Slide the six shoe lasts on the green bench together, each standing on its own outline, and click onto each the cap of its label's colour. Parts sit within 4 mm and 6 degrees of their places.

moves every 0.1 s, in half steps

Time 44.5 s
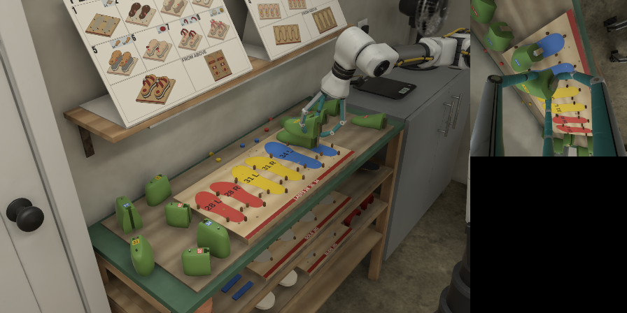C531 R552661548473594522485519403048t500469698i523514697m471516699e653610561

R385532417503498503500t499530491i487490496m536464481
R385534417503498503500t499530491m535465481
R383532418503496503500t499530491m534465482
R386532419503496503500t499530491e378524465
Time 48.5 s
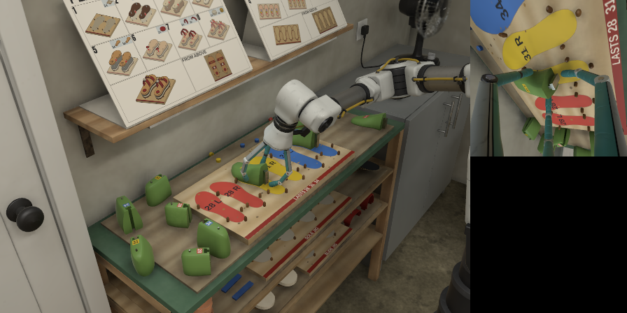C531 R509682519470592524486521403072t500455700i533519698m461522699e609624547

Ri514508502
Ri514509502
Ri515509502
Ri515509502
Ri516510502
Ri516510502
Ri517510502
hold
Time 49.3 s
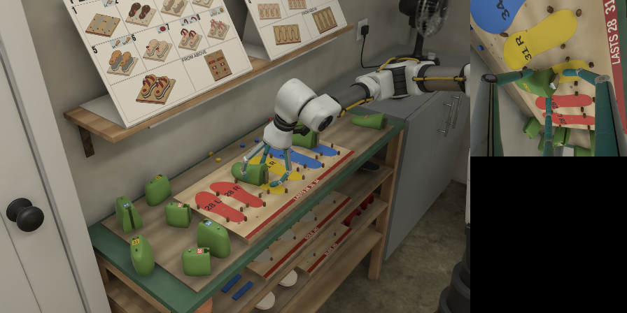C531 R509681519470593524486521403075t500455700i536521699m461522699e609623548

R503506495i517510501
R505502493i518510501
R509488492i518511501
R514470488
R517448496
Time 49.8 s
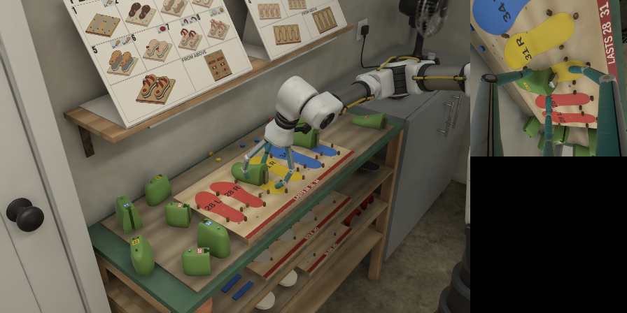C531 R510679519471593524486521403084t500455700i548528700m461522699e609623548

R519424510i506503500
R517408535t500497500i492495499m498501500
R515402561500502500500i489493499
R514404585i489494499
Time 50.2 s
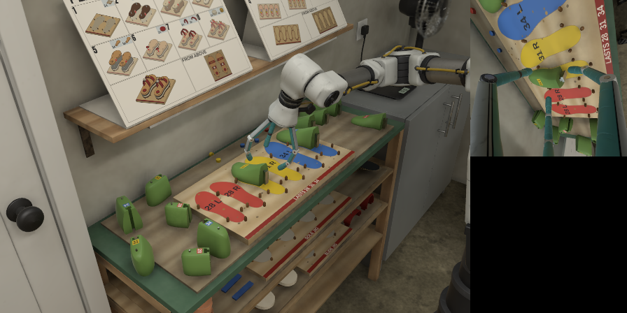C531 R513665525470592524486521403084t500453699i545526700m460523699e612616551

R519410602
R531424610499502498500
R545442614i499499500
R562462616497502500500
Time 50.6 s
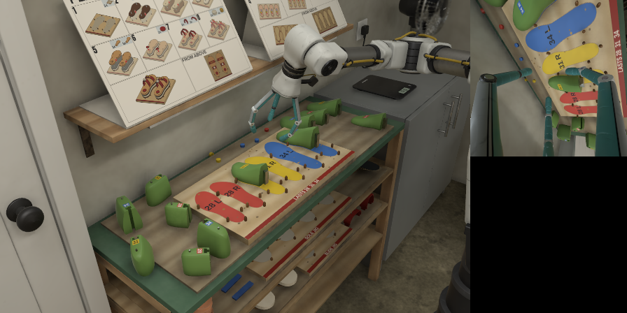C531 R518654543471593524485520403082t500453699i541524699m459523699e620609556

R574480618
R584496617498502501500e611490526
R589512614500504500500
R589526611499502498500
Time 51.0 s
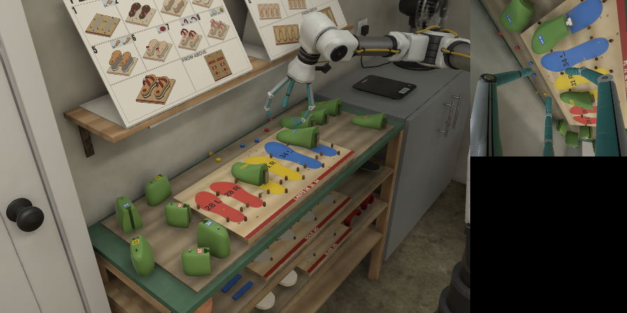C531 R531654562471593523484519403082t500453699i541524699m459523699e637607561

R589540605499502498500
R589550605
R590556602499502498500
R588558601
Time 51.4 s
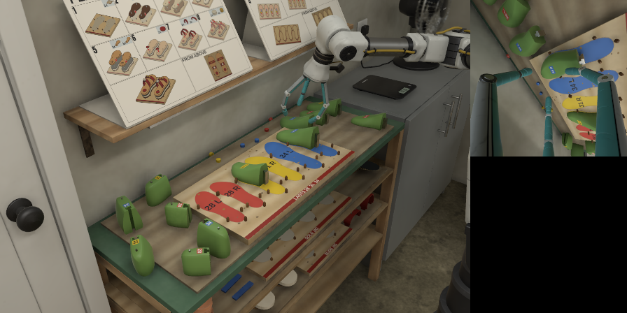C531 R545662579472593522483518403082t500453699i541524699m459523699e654609562

R587558599
R578556591499500498500
R565552576
R544542555e530500495
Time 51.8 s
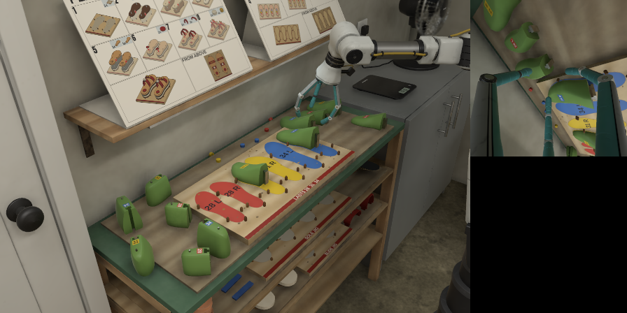C531 R557671594473594521483517403082t500453699i541524699m459523699e665611560

R526532533
R511518517
R505508506502502499500
R501502502
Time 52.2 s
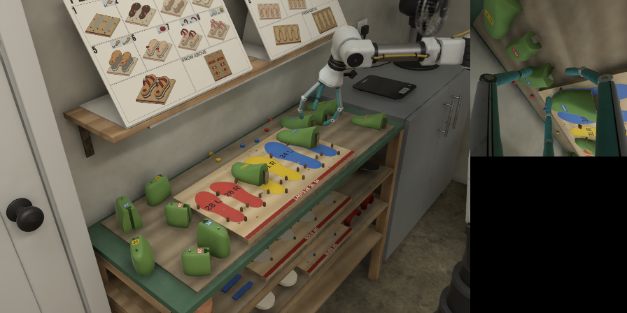C531 R559675597473594521483517403082t500453699i541524699m459523699e668611560

hold
hold
hold
R499502498
R496506501
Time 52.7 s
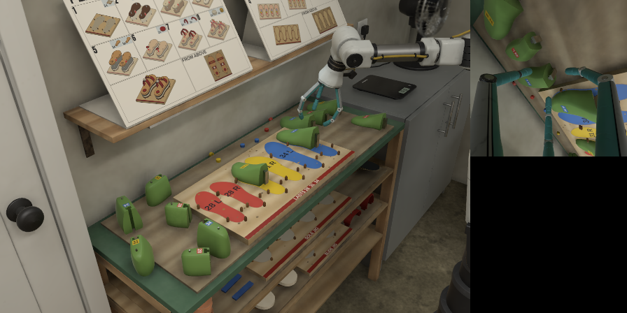C531 R559675598474594521483517403082t500453699i541524699m459523699e667611560

R491518505500502500500
R487530509
R482540510
R481546511501502502500
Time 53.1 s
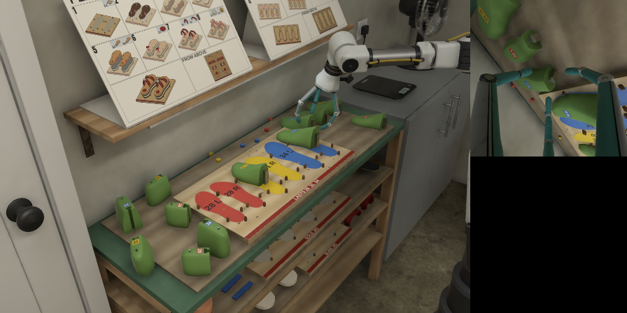C531 R557680599474594521482517403082t500453699i541524699m459523699e665613560

R484542509
R490536506
R493524504
R496514501500500500500
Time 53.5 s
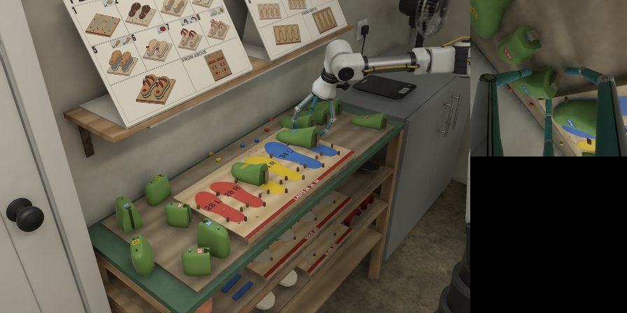C531 R555686601474594522481517403082t500453699i541524699m459523699e663615560

hold
hold
hold
Rt500503500i497499501m502499501
Rt500505500i496498500m504498500
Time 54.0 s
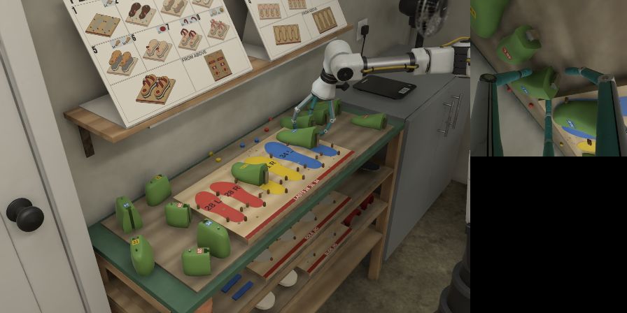C531 R555686601474594521481517403081t500453700i541524699m460523699e662616560

Rt500505500
Rt500505500i496498500m504498500
Rt500505500i496498500m504498500
Rt500505500m504498500
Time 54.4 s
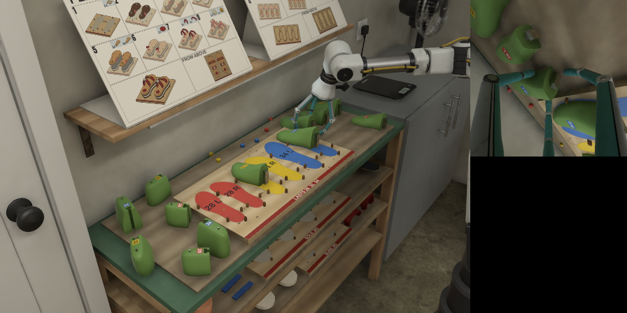C531 R555687601474594522481517403071t500459700i538522699m464521699e662616560

R500498497t500505500i496498500m504497500
Rt500501500i496498500m504497500
Rt500499500m499500500
Ri496498501m499500500
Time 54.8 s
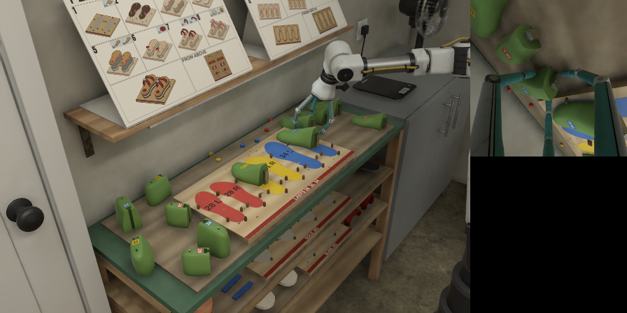C531 R555687601474594522481517403064t500461700i532519699m467519700e662616560

Ri496498501
Ri496498500
Ri495497500
Rt500506499i493495498m507496499
Rt500519496i478487493m523487494
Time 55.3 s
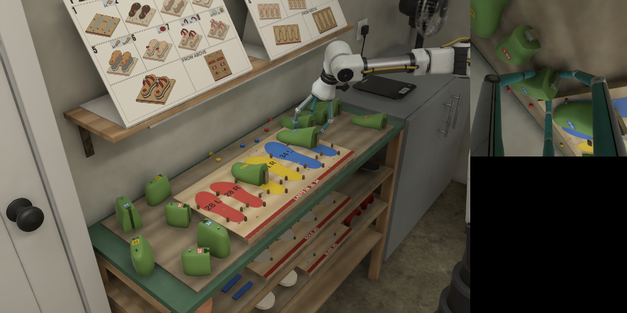C531 R555687601474594522481517403060t500461700i528516700m466519699e662616560

Rt500530492i465479486m536479488
Rt500531491i462479485m539477486
Ri464479485m537476486
hold
Rm537475486
hold
R500492497
R500488497
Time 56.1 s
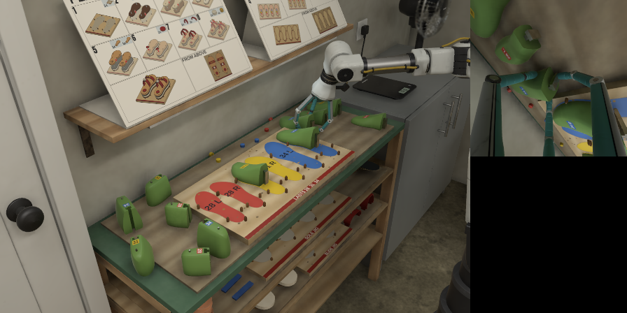C531 R555687601474594521481517403052t500466698i524514698m470519699e662616560

R500478497
R500468497
R500462497m535474486
R500462497
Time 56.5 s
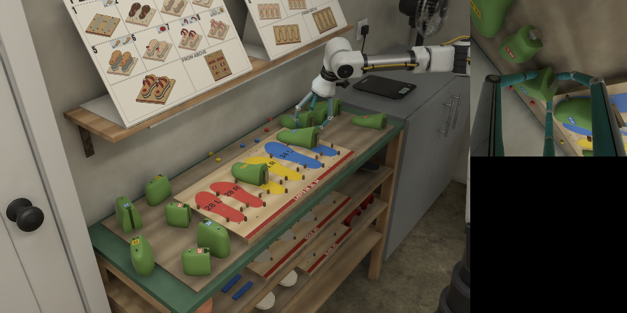C531 R555684601474594521481517403051t500466698i523514698m471519699e662615560

R500466497
R500472497
hold
hold
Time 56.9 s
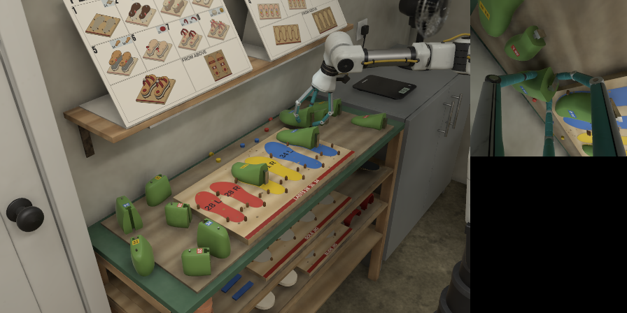C531 R555680601474594521481517403051t500466698i523514698m471518699e662613560

Rm535473486
Ri467479487
hold
R500494497501500502500
R499490493
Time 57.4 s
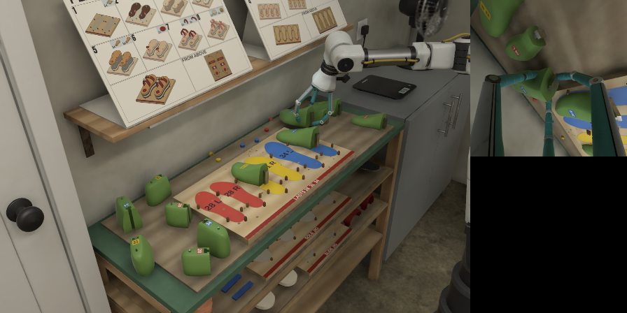C531 R555679601474594521481517403051t500465698i522514698m470518699e662613560

R497482484
R490466469
R483444452
R473426431501498502500
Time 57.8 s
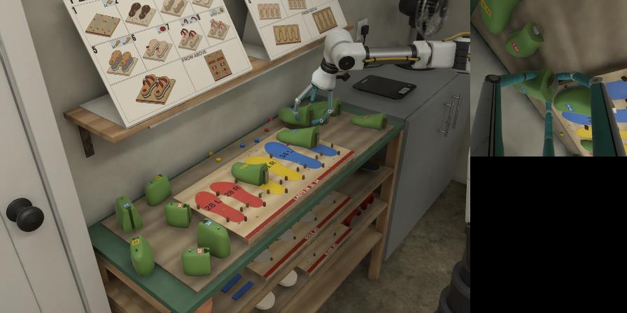C531 R553676598473594522481517403051t500465698i522514698m470518699e662612560

R466416411
R459420396i469479487m535473485e471478506
R453434383498498501500
R451454374498496501500
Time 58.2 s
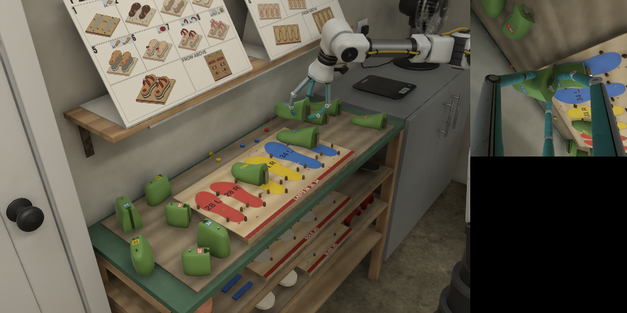C531 R547664583473594522482517403051t500465698i522514698m470517699e658609561

R452482370
R459510372500496503500
R467540378501498504500
R480558393504498505500
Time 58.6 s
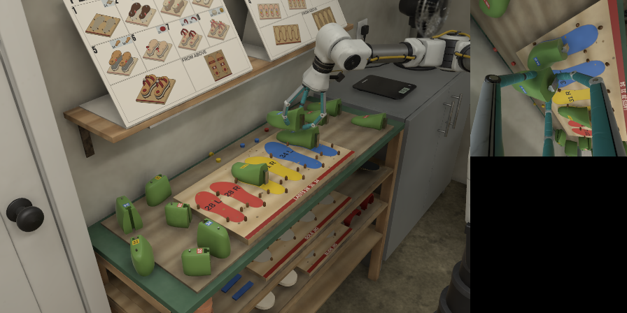C531 R540664563471594521483517403051t500465698i522514698m470517699e650612561

R487564414i470478487
R495556439503498503500
R497542463
R499524480
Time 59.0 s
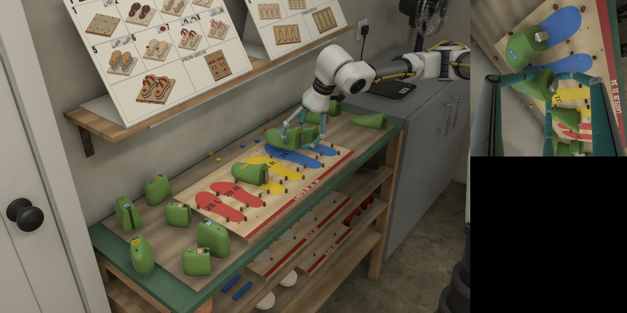C531 R539674552470593522484518403051t500465698i522514698m470517699e648618560

R499510490
hold
hold
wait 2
R500498497
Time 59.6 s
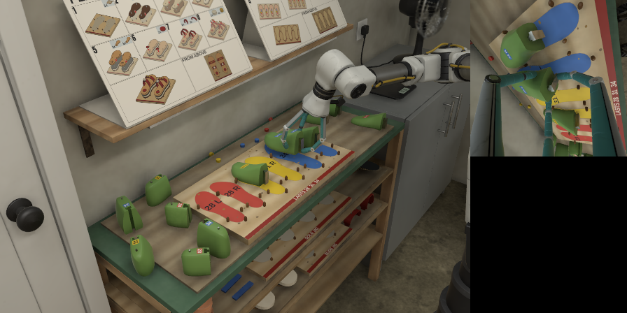C531 R538676551470593521484517403051t500465698i522514698m470517699e648619559

R500502497t500531491i471478488m535472485
R502506496501500502500
R502512496
R502518496
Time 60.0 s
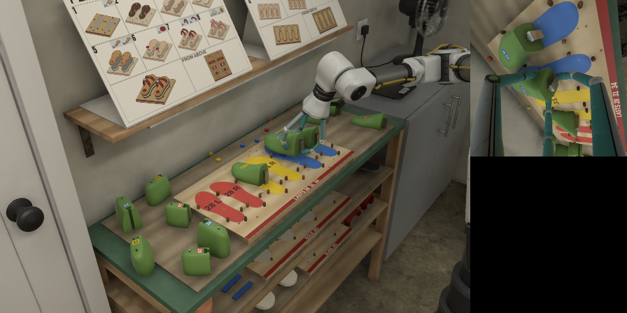C531 R538677551469593522484517403051t500465698i523514698m470517699e648620559

R502522496
R502520496
R500516497
R500510497
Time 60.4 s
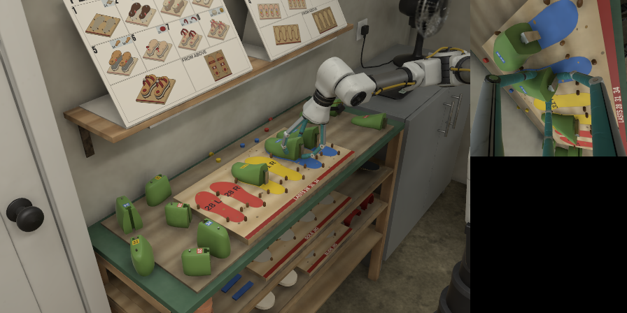C531 R539681550469593522484517403051t500465698i523514698m470517699e649621559

R500508497t500524494i478484492m527479490
Rt500508499i492494498m509492498
Rt500499500i501500500m499500500
Rt500499500i501501500m499501500
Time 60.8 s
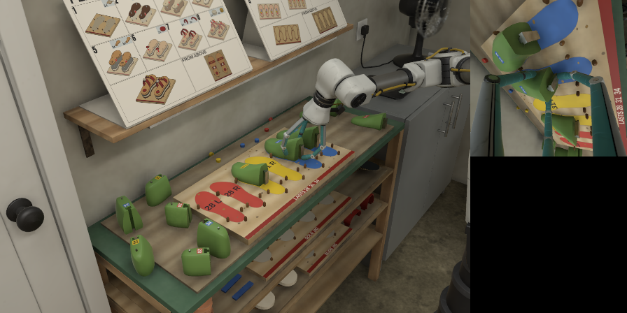C531 R539682550469593522484518403055t500462698i524514698m468518699e649622558

Rt500499500i502501500m499501500
Rt500499500i502501500m499501500
Rt500495500i507504500m496502500
Rt500488500i515508501m490506500
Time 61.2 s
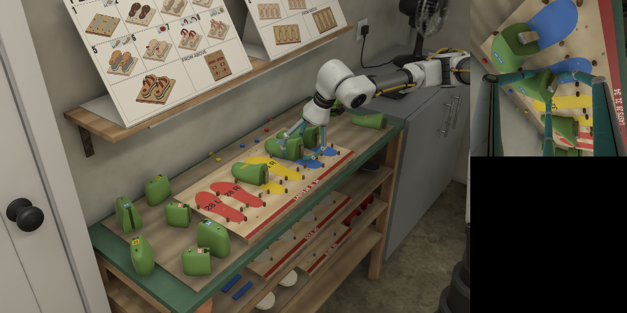C531 R539682550469593522484518403063t500459698i528517698m465520699e649622558

Rt500489501
Rt500495501i514508502m495503501
Rt500501501i514507502
Rt500503500i515508501
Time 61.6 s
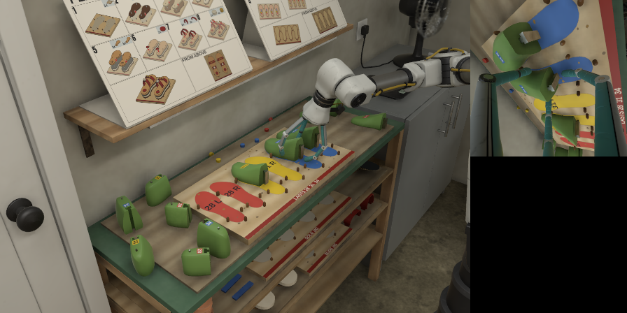C531 R538681551469592522484518403078t500452700i534520698m458524700e649622558

Ri516509501
Ri516509502
Ri516509502
Ri516509501
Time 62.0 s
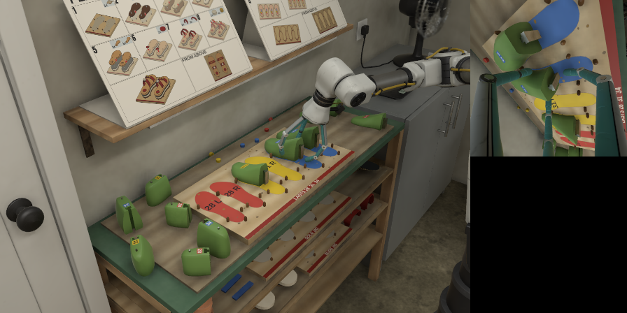C531 R538681551469592522484518403079t500453699i537521699m458524700e649622559

Ri517509501
Ri517510501
Ri517510501
Ri517510501
Ri517510501
R503506495i518510502
R505502493
R509490489e510488505
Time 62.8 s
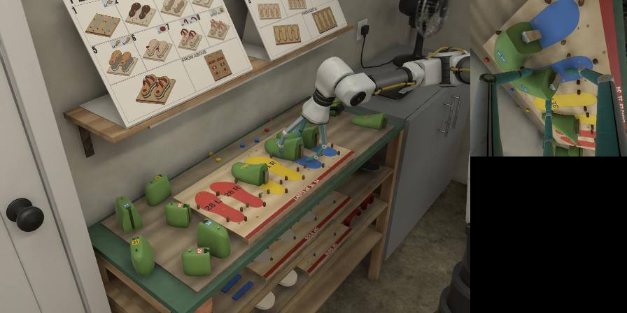C531 R538680551469593522484518403082t500453699i541523699m458524700e648621559

R515472487i517510501
R521448490
R527420498500500500500i508505500
R534406518t500505500i497498499m504498499
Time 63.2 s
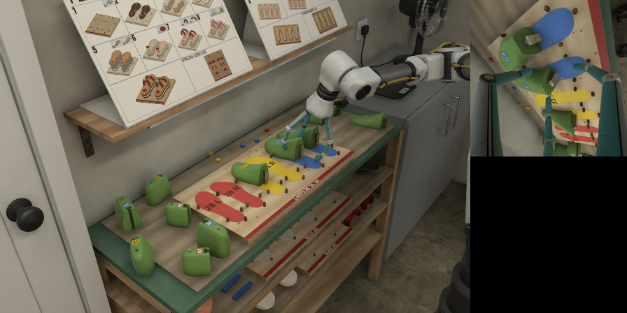C531 R541674550469593522484517403094t500453699i557533700m458524700e650618560

R543410545500502497500i493496499
R548430572t500505500i492495499m504498500
R555456595t500503500i490494500m504498500
R559478613499502498500i490494500
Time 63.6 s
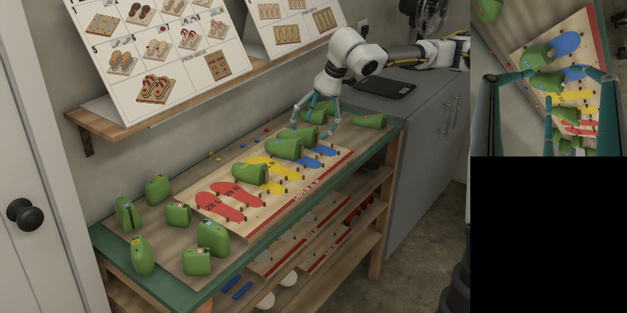C531 R548662560470593522484518403080t500459699i548528699m463522699e658611561

R564492624499502498500i489494500
R565500629t500501500i499500500
R566502630500502497500t500507499i494497499m508495499
R566506627t500500501i498499500m500499500
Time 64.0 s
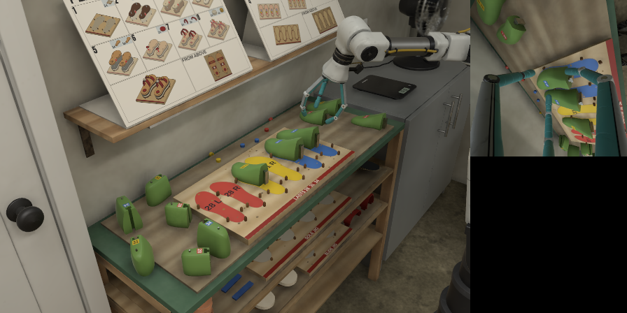C531 R558662580471593521483517403070t500461699i540523699m466520699e670608560

R565514626t500498500i496497500m499501500e549488490
R564526621502502499500i498498501e538490492
R562540616502504499500
R554550601500504497500
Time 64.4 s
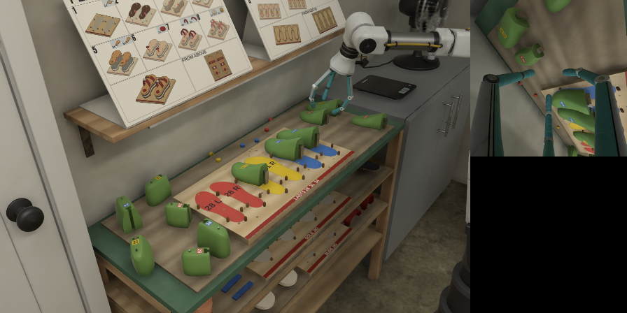C531 R568666600472594521482517403068t500459699i536520700m466520699e676606559

R544554583i499500500
R531548561
R518534537
R507520518
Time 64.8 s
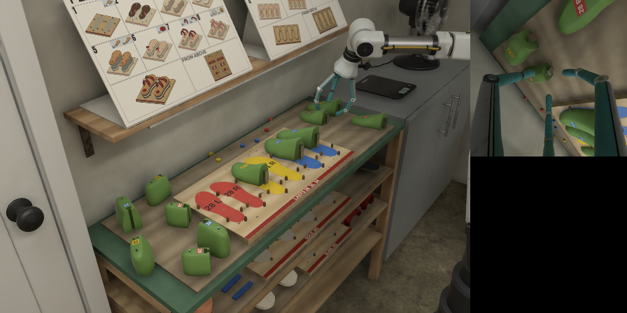C531 R574674612474594521481516403068t500459699i535520700m466520699e677608558

hold
R500502500
hold
hold
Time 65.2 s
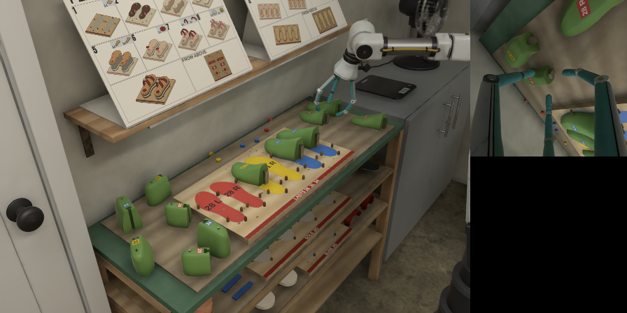C531 R575676614474594522481517403068t500459699i535520700m466520699e677608558

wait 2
R496502498
R493512501
R488528505
R485540510
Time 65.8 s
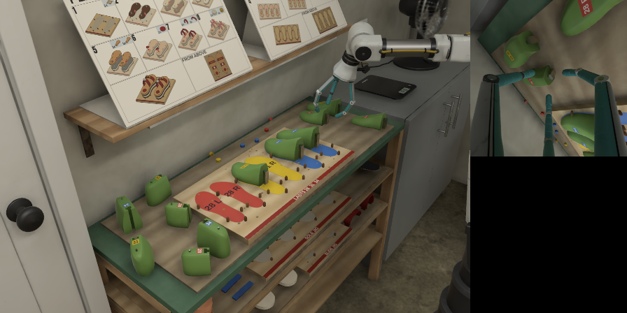C531 R574678614474594522481517403068t500459699i535520700m466520699e676609558

R485548513
R483548511502498499500
R488538508
R493522504
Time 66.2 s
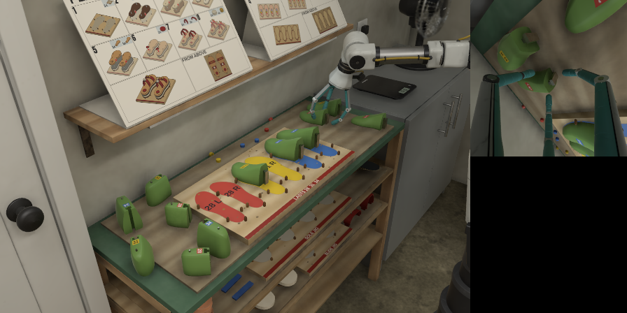C531 R571686616474594522482517403068t500459699i535520700m466520699e672612559

R497510500
hold
hold
Rt500505501i496497500m504497501
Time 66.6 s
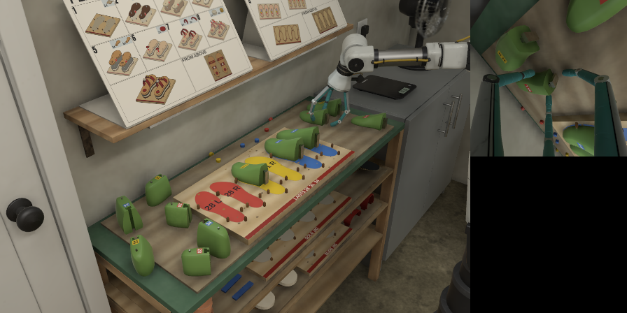C531 R571687617474594522482517403068t500459699i535520700m466520699e672613559

Rt500505500
Rt500505500i496497500
Rt500506500i495498500m505497500
Ri495498500m505497500
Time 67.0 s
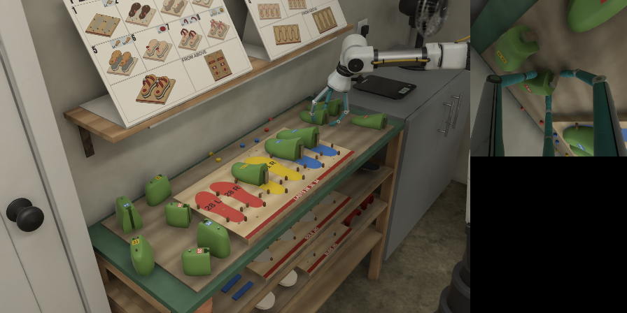C531 R571687617474594522482517403056t500466699i531517700m470517700e672613559

Rt500505500i495498500m505497500
Rt500501500i496497500m505497500
Ri496497500m500500499
Ri496497500
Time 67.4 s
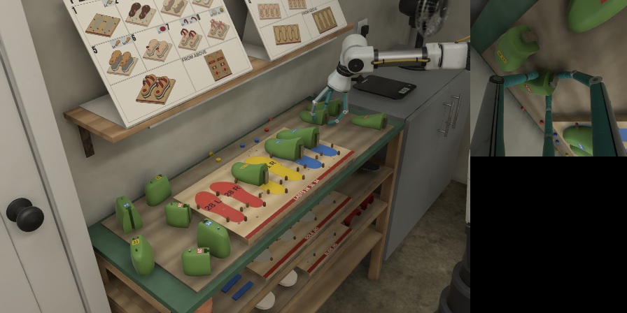C531 R571687617474594522482517403048t500468700i525514700m473516700e672613559

Ri495497500
Rt500507498i493496498m509495498
Rt500519495i478488492m524486493
Rt500530490i466480484m537479486
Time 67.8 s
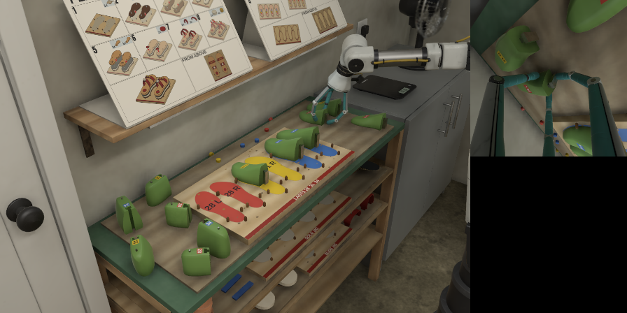C531 R571687617474594522482517403042t500471699i521512699m475515699e672613559

Rt500532489i463478482m539476483
Ri464479483
Rm538474483
Rt500529491
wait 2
R499492496
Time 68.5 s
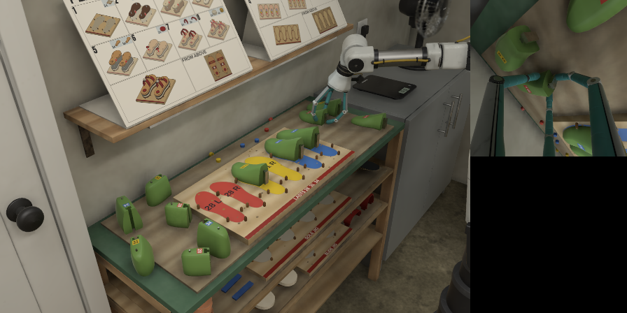C531 R571687617474594522482517403040t500472698i519512698m476516699e672613559

R499484496
R500474497
R500464497
R500460497i466479484m537473482
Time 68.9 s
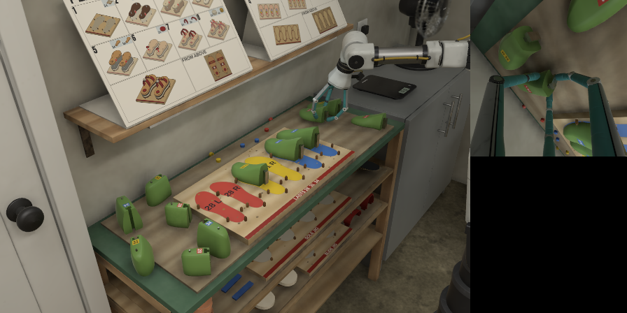C531 R571684617474594522482517403040t500472698i519512698m476516699e672612559

R499462496
R500470497
R500480497
hold
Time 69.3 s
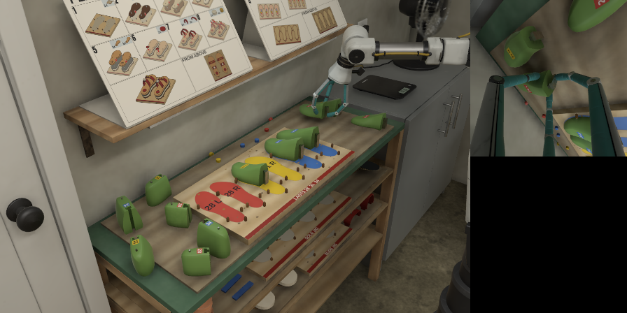C531 R571680617474594522482517403040t500472698i519512698m476516699e672611559

hold
hold
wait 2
R492492488m537472482
R485486476
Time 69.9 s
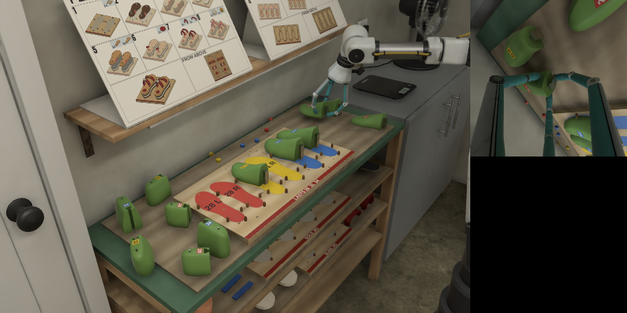C531 R570680616474594522482517403040t500472698i519512698m476516699e672611559

R468476453e490494503
R453468432e483494504
R435460411e471494506
R425454396
